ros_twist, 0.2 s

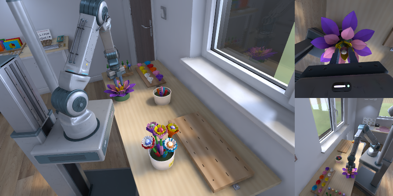R 175 438 75, 4 0 -100, 81 58 3, 28. Base. Camera 410 -601 704, -4 81 -59, 100 -1 -9

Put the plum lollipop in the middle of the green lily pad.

twist: {linear: {x: -0.004, y: 0.003, z: 0.118}, angular: {x: 0.00, y: 0.00, z: 0.00}}
gripper: {position: 0.028}
cmd_vel: {linear: {x: 0.000, y: 0.000}, angular: {z: 0.00}}
